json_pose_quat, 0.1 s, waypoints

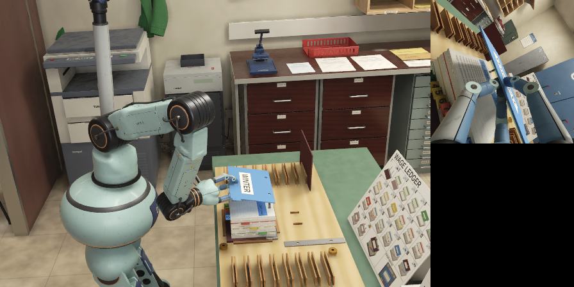R 379 -28 174, 83 56 -9, 52 -70 49, 0, tips 0 -6 146, 7 5 147, -6 2 146. Base. Camera 309 -1528 1058, 1 90 -44, 100 -4 -5
{"arm": {"position": [0.379, -0.028, 0.174], "rotation": [0.026, -0.628, -0.388, -0.675], "gripper": 0.000, "thumb": [0.000, -0.006, 0.146], "index": [0.007, 0.005, 0.147], "middle": [-0.006, 0.002, 0.146]}, "base": [0.000, 0.000, 0.000]}

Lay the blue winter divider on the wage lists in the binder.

{"arm": {"position": [0.379, -0.030, 0.153], "rotation": [0.025, -0.632, -0.390, -0.670], "gripper": 0.025, "thumb": [0.000, 0.014, 0.132], "index": [-0.021, -0.013, 0.123], "middle": [0.020, -0.011, 0.124]}, "base": [0.001, 0.000, 0.000]}
